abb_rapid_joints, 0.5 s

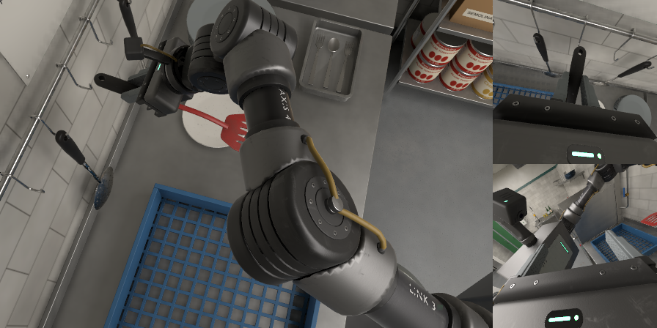R joints 84 31 -29 107 -61 52 -74, 375 -75 676, -49 86 -17, 87 45 -20, 110. L joints 128 32 -133 75 -71 -10 -9, 702 490 478, 50 50 -70, 70 -71 0, 23. Torso joints 938. Camera 301 551 1116, 28 -23 -93, -51 -86 6
T_ROB_R: MoveAbsJ [84.4,30.9,-29.2,107.3,-60.5,52.1,-74.3], vmax, fine, tool0;
T_ROB_R: g_MoveTo 110.0;
T_ROB_L: MoveAbsJ [127.6,32.0,-133.2,75.4,-70.9,-9.5,-8.6], vmax, fine, tool0;
T_ROB_L: g_MoveTo 22.8;
Set_torso [937.6];

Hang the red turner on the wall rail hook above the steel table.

T_ROB_R: MoveAbsJ [84.4,31.0,-29.1,107.3,-60.5,52.2,-74.2], vmax, fine, tool0;
T_ROB_L: MoveAbsJ [123.5,32.4,-130.7,67.1,-69.3,-8.9,-15.3], vmax, fine, tool0;
T_ROB_L: g_MoveTo 0.0;
